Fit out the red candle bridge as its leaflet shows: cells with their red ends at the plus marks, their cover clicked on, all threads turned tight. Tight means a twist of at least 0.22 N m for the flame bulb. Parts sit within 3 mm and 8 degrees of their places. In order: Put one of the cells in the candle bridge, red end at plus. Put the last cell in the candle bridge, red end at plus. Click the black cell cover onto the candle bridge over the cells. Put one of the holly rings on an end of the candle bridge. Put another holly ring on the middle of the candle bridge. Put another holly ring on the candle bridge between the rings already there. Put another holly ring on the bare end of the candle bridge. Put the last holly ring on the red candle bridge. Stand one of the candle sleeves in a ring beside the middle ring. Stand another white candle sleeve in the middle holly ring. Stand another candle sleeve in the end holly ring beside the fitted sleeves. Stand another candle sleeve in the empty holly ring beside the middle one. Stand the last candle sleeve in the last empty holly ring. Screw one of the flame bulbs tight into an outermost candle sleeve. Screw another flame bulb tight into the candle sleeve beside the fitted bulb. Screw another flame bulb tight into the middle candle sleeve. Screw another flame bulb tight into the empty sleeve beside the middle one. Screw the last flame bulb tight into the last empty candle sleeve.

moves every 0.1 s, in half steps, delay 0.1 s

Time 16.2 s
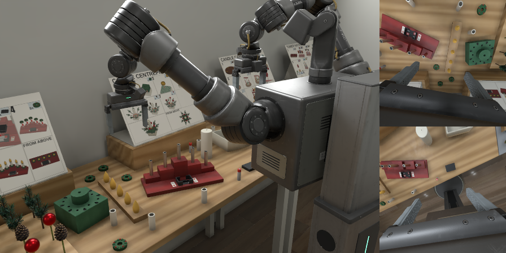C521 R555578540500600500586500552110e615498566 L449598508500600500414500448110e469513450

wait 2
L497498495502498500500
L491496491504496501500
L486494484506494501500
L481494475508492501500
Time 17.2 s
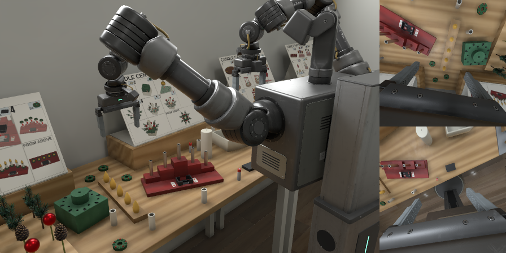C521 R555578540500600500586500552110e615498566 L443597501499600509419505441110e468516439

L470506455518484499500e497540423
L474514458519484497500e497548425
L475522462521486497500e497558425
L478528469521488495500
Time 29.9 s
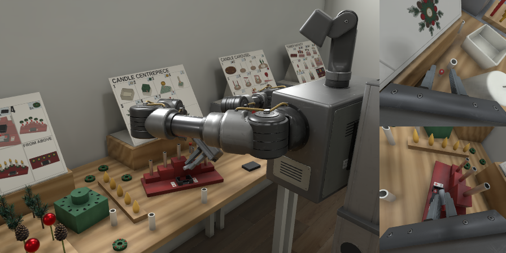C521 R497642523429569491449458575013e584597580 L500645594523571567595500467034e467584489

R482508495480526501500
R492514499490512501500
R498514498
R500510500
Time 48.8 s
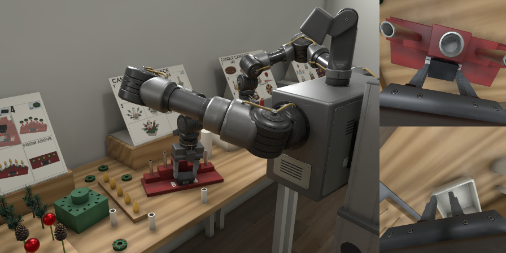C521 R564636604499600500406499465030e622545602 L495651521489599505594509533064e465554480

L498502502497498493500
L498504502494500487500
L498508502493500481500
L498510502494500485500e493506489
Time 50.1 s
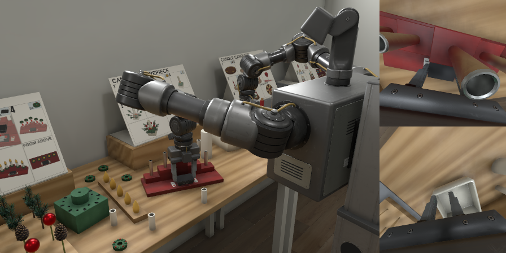C521 R564636604499600500406499465030e622545602 L494654521500600500594500533064e463557477

L500498500
L500496500
hold
hold
L500496500500500500511
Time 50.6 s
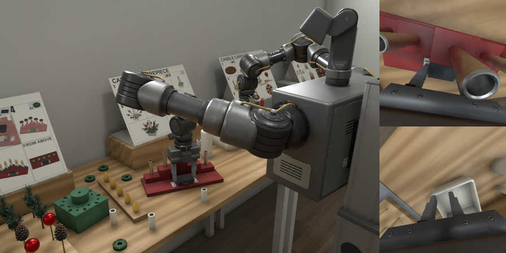C521 R564636604499600500406499465030e622545602 L494654521500600500594500533064e463557477

hold
hold
hold
hold
hold
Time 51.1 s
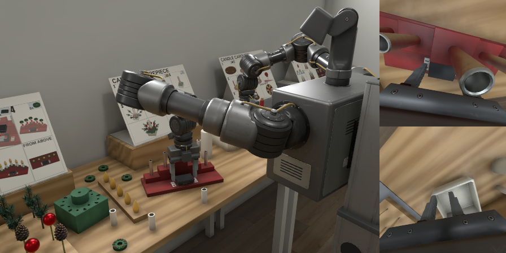C521 R564636604499600500406499465030e622545602 L494653521500600500594500533075e463556477

L500488500
L502470500
L500440500500500500487
L494410501500500500500
L483392504e511426467
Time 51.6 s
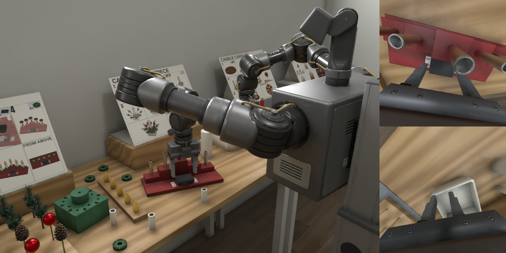C521 R564636604499600499406499465030e622545602 L494645521500600500594500533067e464549474

L469390508e519416466
L448402511500502500500e523420467
L427420518
L408446523498502500500
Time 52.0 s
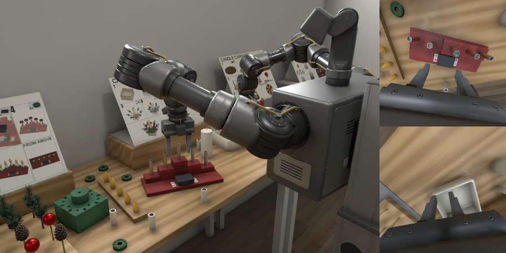C521 R564636604499600500406499465030e622545602 L486624523500600501595500532062e467534467

L393474525498502500500
L387496528500504500500
L387514528
L391532527500504502500
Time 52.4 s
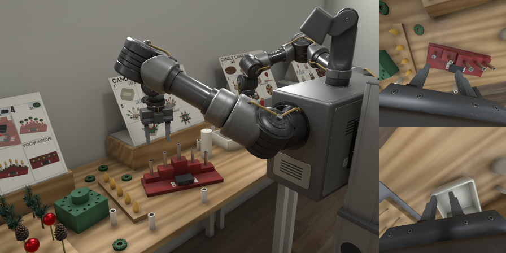C521 R564636604499600500406499465030e622545602 L468619528501600500595499531062e467534468

L395546526
L404564523
L418582521500502502500
L435598517
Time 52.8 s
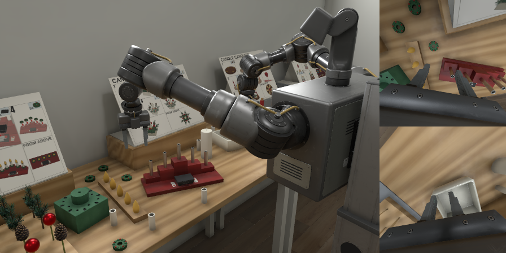C521 R564636604499600500406499465030e622545602 L447627533501600500596499529062e467542476

L454610512e491590537
L475606507e487588518
L488592502
L496560501
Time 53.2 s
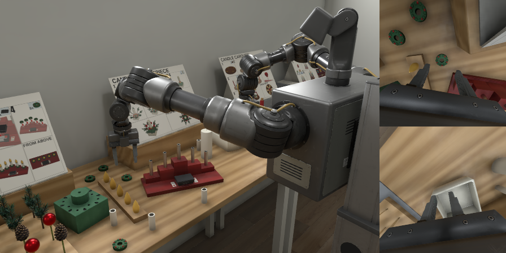C521 R564636604499600500406499465030e622545602 L437649536501600500596499528062e466561485

L500528500
L502506500
hold
hold
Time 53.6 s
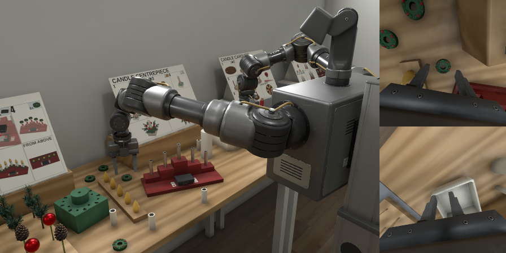C521 R564636604499600500406499465030e622545602 L437654536500600500596500528062e466563485

L500520500
L502536500500502500500
L502538500e496534501
L500524500e494526497
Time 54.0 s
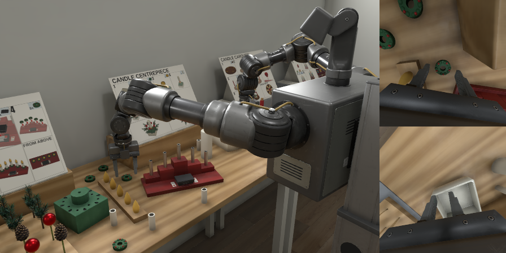C521 R564636604499600500406499465030e622545602 L437658536500600500596500528062e466566486

hold
hold
L502498500
L502500500500500500460
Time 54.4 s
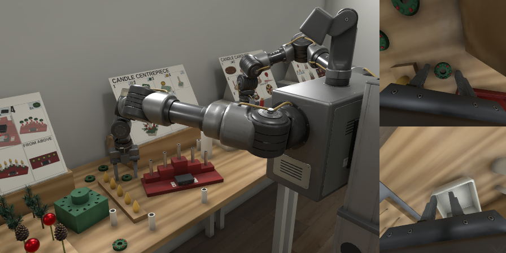C521 R564636604499600500406499465030e622545602 L437661536500600500596500527062e465569485

L500500500500500500460
L500500500500500500460
L500500500500500500460
L502500500500500500460
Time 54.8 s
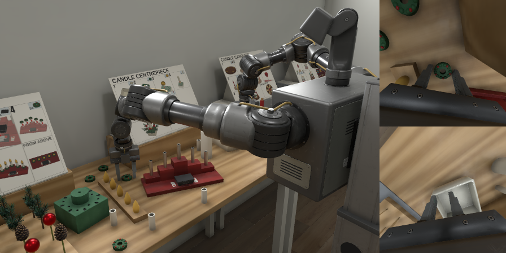C521 R564636604499600500406499465030e622545602 L437661536500600500596500527040e465569485

L500498500500500500490
L500498500500500500490
L500500500500500500490
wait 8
L500480500
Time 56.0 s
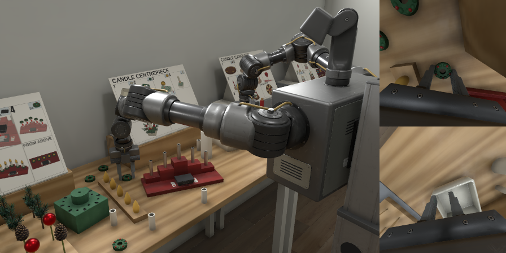C521 R564636604499600500406499465030e622545602 L437661536500600500596500527039e465569486

L500456500
L502424500500504500500
L507402497500510500500
L515390492500524500500
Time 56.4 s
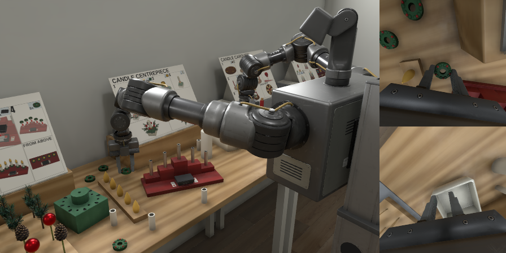C521 R564636604499600500406499465030e622545602 L437648536500600500597500524039e465560483

L524392487500540500500
L535408483498564500500
L544424478498582500500
L548452476498588500500
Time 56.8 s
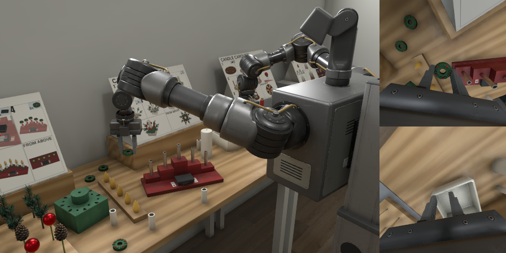C521 R564636604499600499406499465030e622545602 L444629533499600500599501485039e466546477

L548470474498588498500
L548486474498590498500
L548490476500592498500
L548496476500588498500
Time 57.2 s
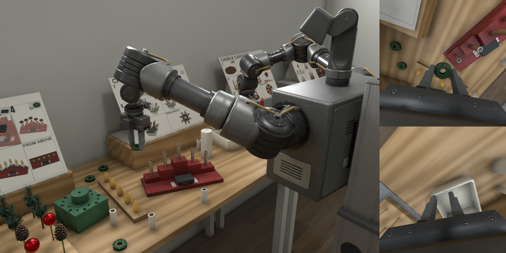C521 R564636604499600499406499465030e622545602 L452625528500600500576500435039e466540471

L546500478500582500500
L533504484500558500500
L518508490500534500500e503490494
L507512497e502496500
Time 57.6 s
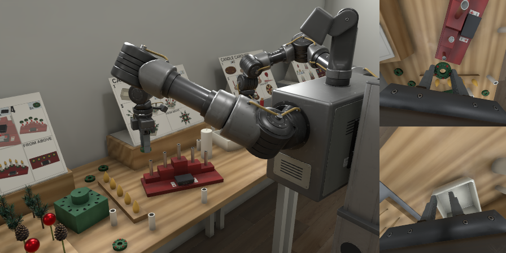C521 R564636604499600500406499465030e622545602 L460625524500600500535500406039e466537466

L502514500500504498500e499504504
Le497508504
L500504500500500500500
hold
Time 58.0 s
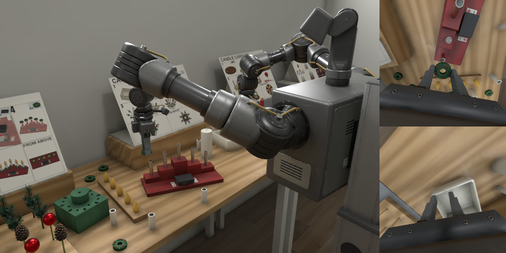C521 R564636604499600500406499465030e622545602 L460627524500600500533500406039e465537466

hold
hold
L509516505
L519532511
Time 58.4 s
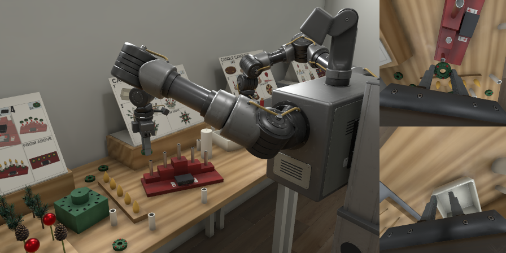C521 R564636604499600500406499465030e622545602 L460628524500600500533500406039e465537466

L517538508
L509534505
L502528502
L500528500e490528503
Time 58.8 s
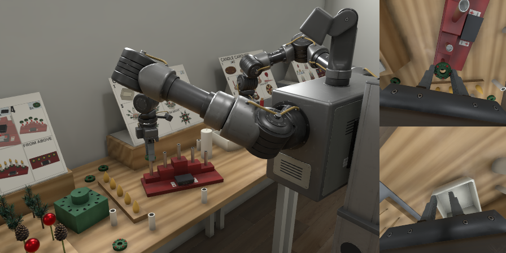C521 R564636604499600500406499465030e622545602 L463635526500600500533500406039e465541469

L500540500e487538504
L500558498e485550506
L500566500e489546508
L500562500
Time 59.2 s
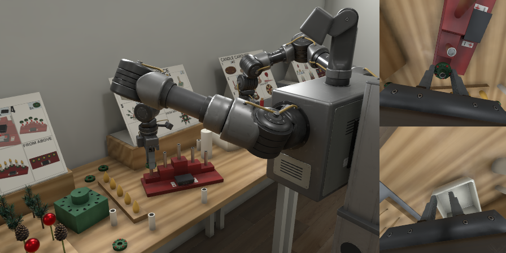C521 R564636604499600500406499465030e622545602 L463646526500600500533500406039e462550470

L500542498
L500522500500500500513
L500506500
hold
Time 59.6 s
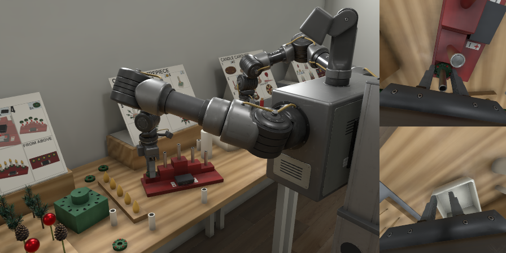C521 R564636604499600500406499465030e622545602 L463652526500600500533500406039e461554471

hold
hold
hold
L500484500
L500464500
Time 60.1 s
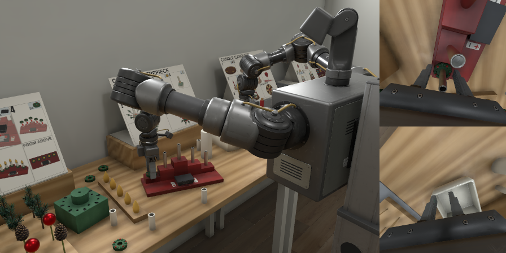C521 R564636604499600500406499465030e622545602 L463651526500600500533500406052e461554471

L502438500
L504422499
L511414493
L520418489
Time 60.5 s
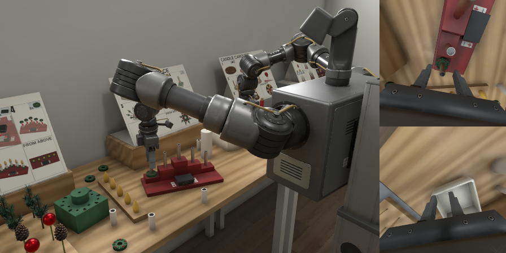C521 R564636604499600500406499465030e622545602 L463639526500600500533500406052e462548469

L537428479
L551438469
L553452467
L544466472e507472477
